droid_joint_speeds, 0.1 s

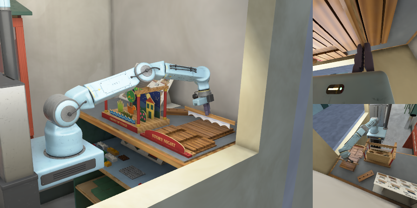R joints 0 72 -37 35 -3 86 49, 777 -163 103, 5 -25 -97, 100 -1 6, 3. Torso joints 586. Camera -467 -1150 603, 64 71 -28, 75 -67 1

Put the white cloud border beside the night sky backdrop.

[-0.08, -0.39, -0.05, 0.22, -0.16, 0.24, -0.19, 1.00, 0.000]
